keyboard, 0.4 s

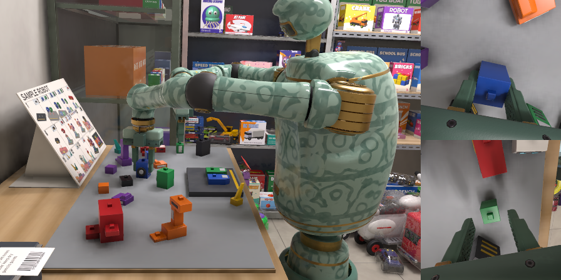R -98 343 1353, 0 100 0, -19 0 98, 47. L -187 376 1080, 0 100 0, 99 0 -14, 35. Base. Camera 416, 1 25 97, 100 -5 0

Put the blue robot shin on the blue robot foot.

L> d4 r8 s1 x10
